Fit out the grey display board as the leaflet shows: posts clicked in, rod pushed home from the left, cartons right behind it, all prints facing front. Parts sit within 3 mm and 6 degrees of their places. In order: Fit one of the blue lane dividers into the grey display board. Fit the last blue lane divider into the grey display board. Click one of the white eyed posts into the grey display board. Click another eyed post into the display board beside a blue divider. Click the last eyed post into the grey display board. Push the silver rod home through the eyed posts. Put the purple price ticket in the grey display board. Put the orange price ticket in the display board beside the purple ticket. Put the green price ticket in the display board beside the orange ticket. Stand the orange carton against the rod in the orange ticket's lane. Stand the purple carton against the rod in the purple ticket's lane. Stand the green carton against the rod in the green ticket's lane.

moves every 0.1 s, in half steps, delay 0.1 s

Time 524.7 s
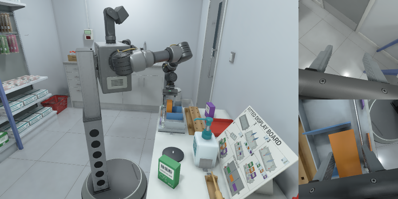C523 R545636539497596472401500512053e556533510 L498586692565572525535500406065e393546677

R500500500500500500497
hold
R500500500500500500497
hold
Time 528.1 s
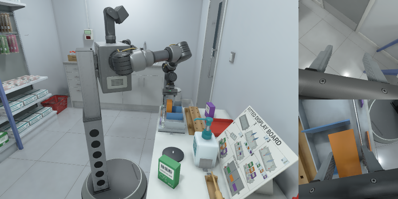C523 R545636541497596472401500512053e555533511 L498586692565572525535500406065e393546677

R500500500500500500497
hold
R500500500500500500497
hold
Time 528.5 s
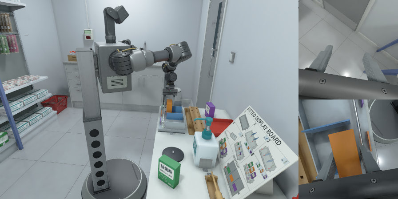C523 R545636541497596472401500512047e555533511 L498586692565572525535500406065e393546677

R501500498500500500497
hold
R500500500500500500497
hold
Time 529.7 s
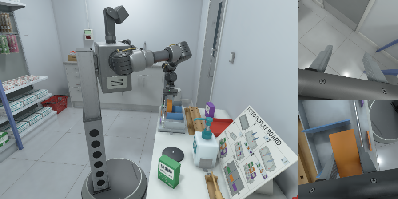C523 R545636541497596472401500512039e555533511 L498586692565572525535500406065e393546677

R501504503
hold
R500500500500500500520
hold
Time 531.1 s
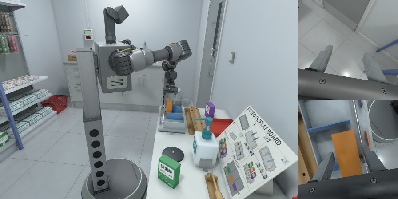C523 R545633541497596472401500512059e555531511 L498586692565572525535500406065e393546677

R501428503e489440491
R501450503500496500500
R505466503503486499500
R512476501504478498540
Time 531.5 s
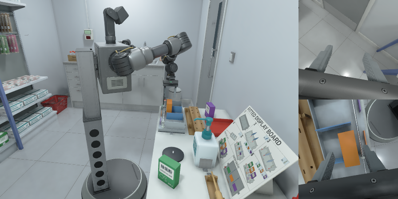C523 R545620542497596472401500511059e553520509 L498586692565572525535500406065e393546677

R520480499504472498540
R529480500502468497540
R536482500503466495540
R540486501503468495527
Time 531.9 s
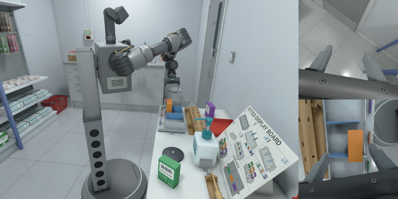C523 R550614542505597475401502489090e552515508 L498586692565572525535500406065e393546677

R550488500502468494500
R557492502501466496500
R562494501499466494500
R567494501500466493500e498488496
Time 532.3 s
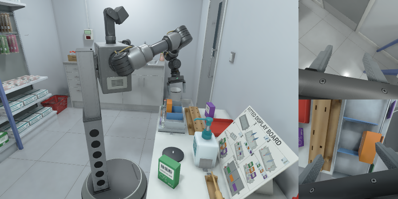C523 R559612543513597478405505469110e552512506 L498586692565572525535500406065e393546677

R574496501500464493500e499490494
R578500502500462493500
R585502502498462492500e512516489
R587504500496462492500e516524487
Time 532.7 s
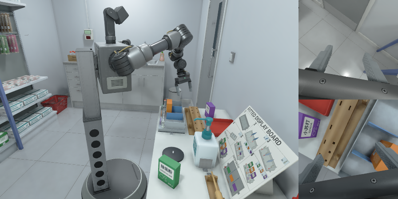C523 R576612543524596483419510443110e552510505 L498586692565572525535500406065e393546677

R587506500496462492500e519530486
R589506500495462489500e517530485
R587508500495462489500e518536488
R585512502493462488500e519544486
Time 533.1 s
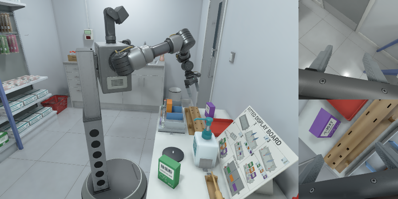C523 R594613543533593487437511423110e555516502 L498586692565572525535500406065e393546677

R581514501492462490500e517542490
R577518501492464490500e514540490
R571518502492464490500e514542490
R564520502492466487500e515548488
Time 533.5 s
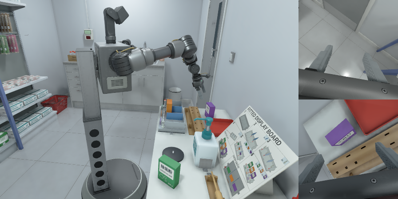C523 R609616544541591491458510410110e558524500 L498586692565572525535500406065e393546677

R558524503492466487500e513548487
R552530501489466488500e509546489
R542532502489468488500e508542491
R532532502491470489500e508536491
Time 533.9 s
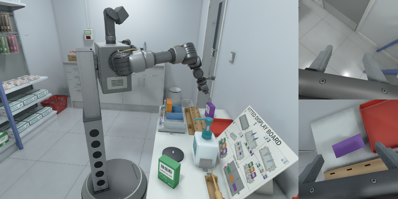C523 R622621544550586497484505401110e561534498 L498586692565572525535500406065e393546677

R521528502492478490500e504526493
R513522499493484493500e502520494
R504512501e501512498
Re500504500
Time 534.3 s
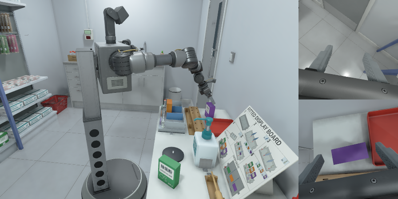C523 R626627544556583499499500400110e562539497 L498586692565572525535500406065e393546677

hold
hold
R502512501500500500497
R504526501
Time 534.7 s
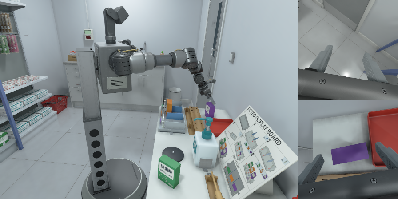C523 R626627544556583500499500400110e562540497 L498586692565572525535500406065e393546677

R504542501
R507548500e498544499
R506546499e498548499
R504538498e496534502
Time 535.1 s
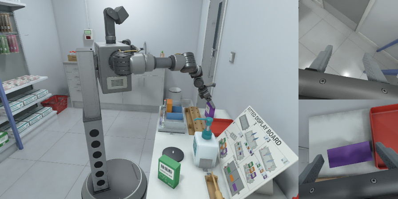C523 R627636545556583500500500400110e561547499 L498586692565572525535500406065e393546677

R503532499501500498497
R502526501501500498497
R502516501500500500497
hold
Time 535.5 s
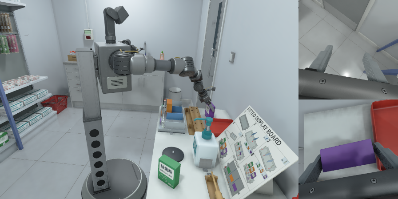C523 R628642545556583500499500400104e561553499 L498586692565572525535500406065e393546677

hold
R498500499500500500497
hold
R500500500500500500497
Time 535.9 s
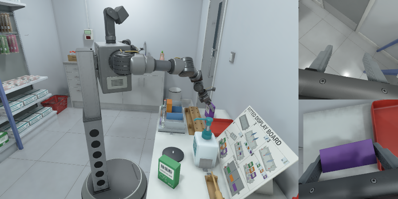C523 R628642545556583500499500400100e560554500 L498586692565572525535500406065e393546677

hold
R500500500500500500497
hold
R498500499500500500497
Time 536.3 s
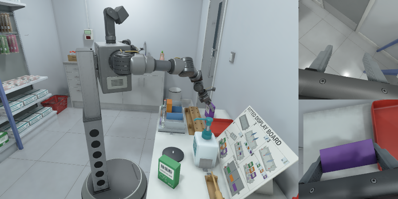C523 R628642545556583500499500400094e560554500 L498586692565572525535500406065e393546677

hold
R501500498500500500497
hold
R500500500500500500497
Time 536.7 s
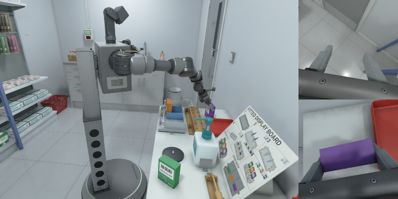C523 R628642545556583500499500400090e560554500 L498586692565572525535500406065e393546677

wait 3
R500484500500500500497
R500466500
R501438498
R496418499
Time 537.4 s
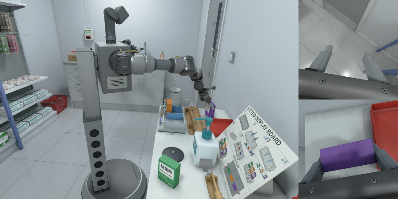C523 R628638545556583499499500400089e561551499 L498586692565572525535500406065e393546677

R483404496
R468406493
R450412488
R438422488501500503500
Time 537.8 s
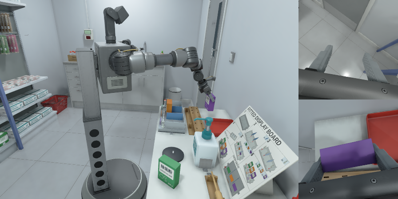C523 R624620544556583500499500400089e563538494 L498586692565572525535500406065e393546677

R443446488
R457470493e498468492
R475488498500502500500
hold
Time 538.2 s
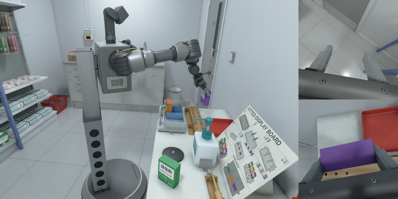C523 R613611542555583500499500400089e563528488 L498586692565572525535500406065e393546677

hold
hold
hold
B493500498
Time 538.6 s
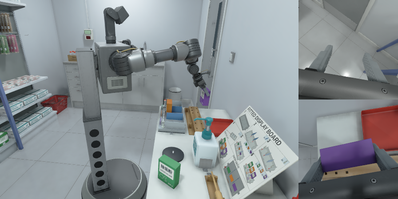C523 R613610542555583499499500400089e563527488 L498586692565572525535500406065e393546677

B481500495
B467500491
B455501487
B446501485
